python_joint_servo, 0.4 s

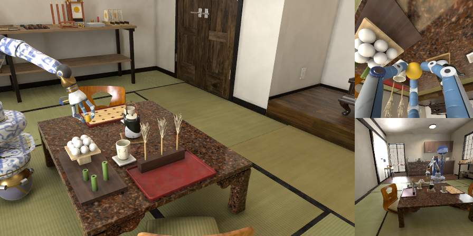R joints 57 32 15 86 -7 43 -62, 486 -420 521, 29 -20 -94, 90 38 19, 34, tips 0 -25 146, 22 13 146, -22 12 147. Torso joints 45. Base. Camera 161 -1752 1099, 50 76 -40, 84 -54 2
arm.servo_j([0.989, 0.566, 0.263, 1.494, -0.115, 0.748, -1.089])
arm.gripper.move(0.034)
arm.move_thumb(0.000, -0.025, 0.146)
arm.move_index(0.022, 0.013, 0.146)
arm.move_middle(-0.022, 0.012, 0.147)
torso.move(0.045)
base.move(0.000, 0.000, 0.000)

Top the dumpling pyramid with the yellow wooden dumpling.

arm.servo_j([1.108, 0.658, 0.228, 1.344, -0.100, 0.839, -1.181])
arm.gripper.move(0.019)
arm.move_thumb(0.000, -0.021, 0.145)
arm.move_index(0.018, 0.010, 0.145)
arm.move_middle(-0.018, 0.010, 0.145)
